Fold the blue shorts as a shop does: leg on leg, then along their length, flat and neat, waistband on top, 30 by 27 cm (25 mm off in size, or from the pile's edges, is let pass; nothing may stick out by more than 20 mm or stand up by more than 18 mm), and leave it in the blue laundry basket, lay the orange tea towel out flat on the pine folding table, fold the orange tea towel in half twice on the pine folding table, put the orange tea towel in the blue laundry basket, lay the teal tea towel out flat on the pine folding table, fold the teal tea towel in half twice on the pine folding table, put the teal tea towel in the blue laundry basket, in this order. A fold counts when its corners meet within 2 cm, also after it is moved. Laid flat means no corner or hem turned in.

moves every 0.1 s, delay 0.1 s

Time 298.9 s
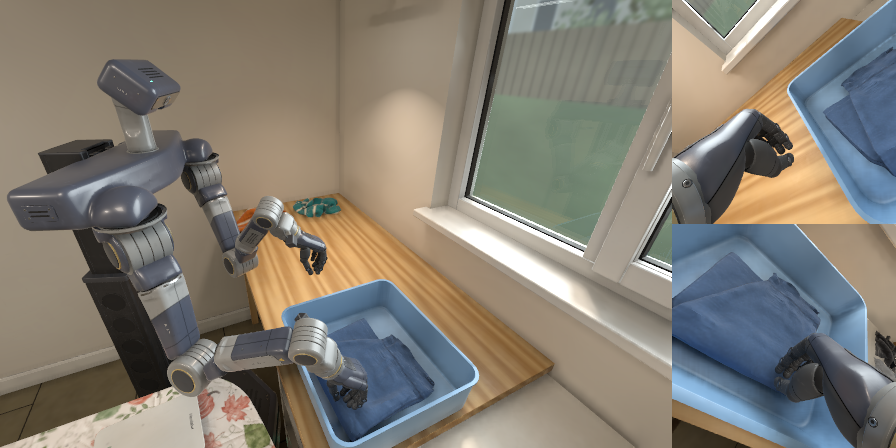C527 R502672361484598493589518541005t515537624i521557626m504557625r487557622l472559609e421651364 L482639437500600500409500458004t515462624i521444626m504443625r488443622l473441609e419645461

hold
hold
R499501501
R497506501
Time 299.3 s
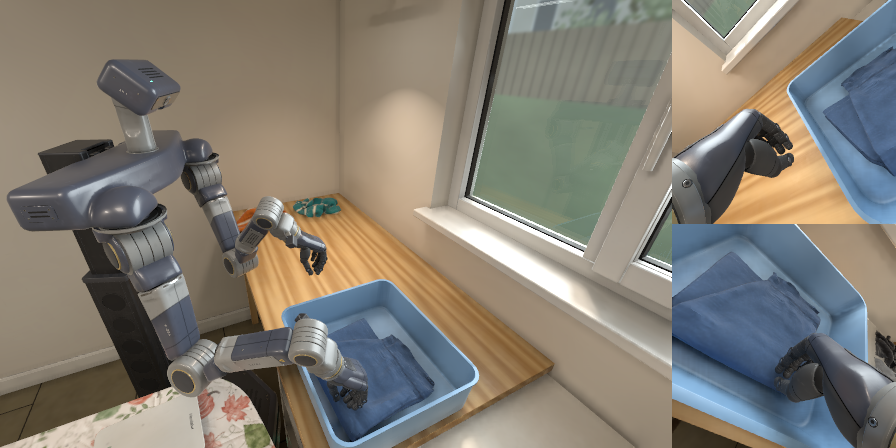C527 R502672361484598493590518541005t515537624i521557626m504557625r487557622l472559609e421651364 L482639437500600500409500458004t515462624i521444626m504443625r488443622l473441609e419645461

R496511500
R496513499
R495513499
R495513499
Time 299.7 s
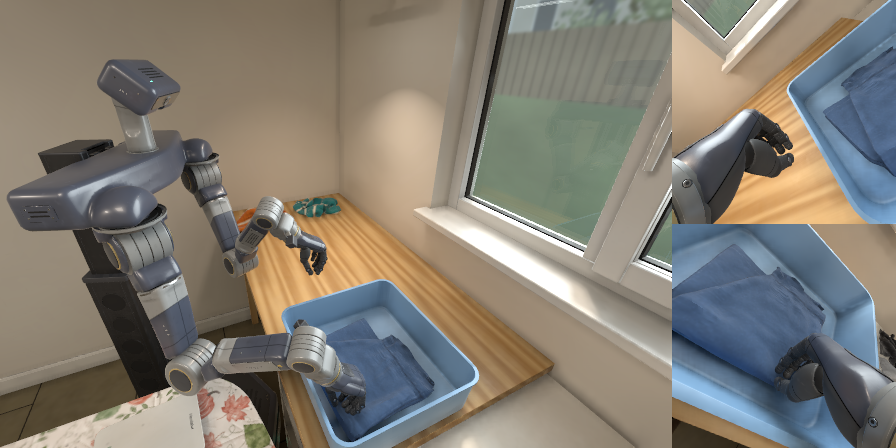C527 R500677361484598493589517541005t515537624i521556626m504557625r487557622l472559609e418652366 L482639437500600500409500458004t515462624i521444626m504443625r488443622l473441609e419645461

R496512499i499500499
R496511499
R497509499
R498506500r500498500l501497500
